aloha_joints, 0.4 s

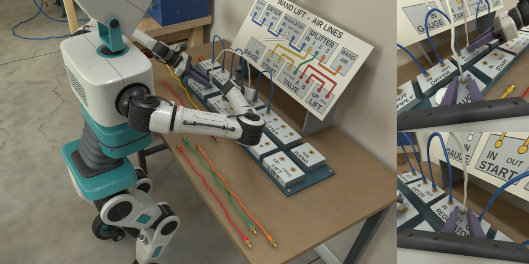R joints 78 37 -96 102 -151 41 63, 624 -51 860, 71 40 -58, 49 -87 0, 27. L joints 83 57 -105 122 -149 32 56, 522 102 863, 62 -51 -59, -64 -77 -1, 27. Torso joints 305. Base. Camera -276 -1005 1783, 42 62 -67, 83 -55 0
[1.452, 0.999, -1.835, 2.127, -2.601, 0.561, 0.983, 0.21, 1.353, 0.653, -1.673, 1.772, -2.630, 0.716, 1.103, 0.21, 0.305, 0.000, 0.000, 0.000]

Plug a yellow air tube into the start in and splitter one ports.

[1.542, 1.067, -1.870, 2.204, -2.481, 0.585, 0.889, 0.21, 1.355, 0.717, -1.625, 1.875, -2.563, 0.775, 1.013, 0.27, 0.305, 0.000, 0.000, 0.000]
